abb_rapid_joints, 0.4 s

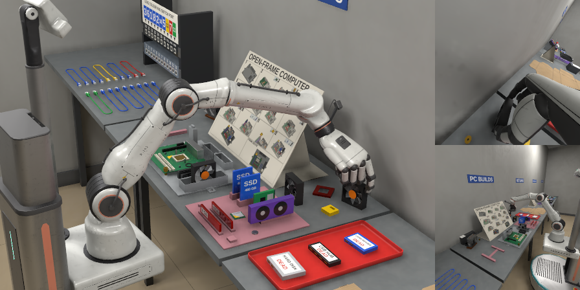R joints 17 32 73 -52 60 71, 766 -299 878, 25 4 -97, 14 -99 0, 47, tips 22 20 176, 21 115 178, 9 61 93, -14 58 83, -30 58 75. Torso joints 326. Base. Camera -632 -1629 1888, 50 76 -42, 83 -55 0
MoveAbsJ [16.6,31.9,73.2,-52.3,60.3,71.5], vmax, fine, tool0;
g_MoveTo 46.9;
Set_thumb [21.8,20.0,176.4];
Set_index [21.1,114.9,177.8];
Set_middle [9.3,61.4,92.8];
Set_ring [-13.6,58.2,83.0];
Set_little [-30.3,58.2,75.2];
Set_torso [325.9];
Set_base [0.0,0.0,0.0];

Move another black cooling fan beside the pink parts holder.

MoveAbsJ [16.4,23.2,81.7,-54.9,63.8,75.0], vmax, fine, tool0;
g_MoveTo 32.8;
Set_thumb [23.5,46.7,172.4];
Set_index [23.6,88.3,174.0];
Set_middle [9.5,63.5,90.1];
Set_ring [-14.6,60.1,79.2];
Set_little [-30.1,58.9,73.3];
